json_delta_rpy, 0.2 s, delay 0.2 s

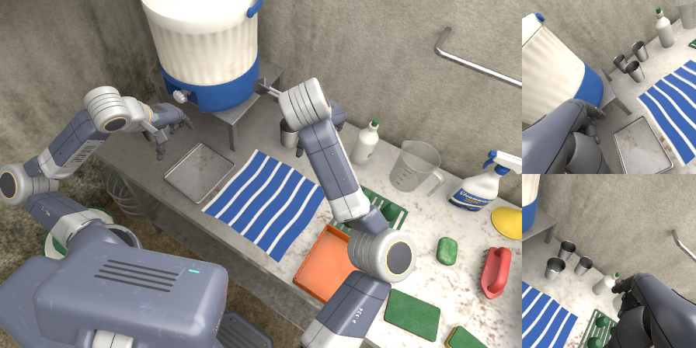R 547 35 398, 0 0 -100, 100 0 0, 72, tips 15 -12 123, 15 105 124, 6 44 74, -10 40 68, -21 39 60. L 395 336 313, 0 0 -100, -100 0 0, 72, tips 15 12 123, 15 -105 124, 6 -44 74, -10 -40 66, -22 -39 60. Base. Camera 81 -129 1009, 44 28 -85, 56 -83 1

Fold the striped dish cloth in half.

{"right": {"position": {"x": -1.1, "y": -1.3, "z": -14.1}, "grip": 0.68, "thumb": {"thumb_x": 0.2, "thumb_y": 5.7, "thumb_z": 1.4}, "index": {"index_x": -0.2, "index_y": -6.1, "index_z": 1.1}}, "left": {"position": {"x": 6.1, "y": -4.9, "z": -12.3}, "grip": 0.67, "thumb": {"thumb_x": 0.0, "thumb_y": -5.7, "thumb_z": 1.4}, "index": {"index_x": -0.4, "index_y": 11.2, "index_z": 1.5}}}
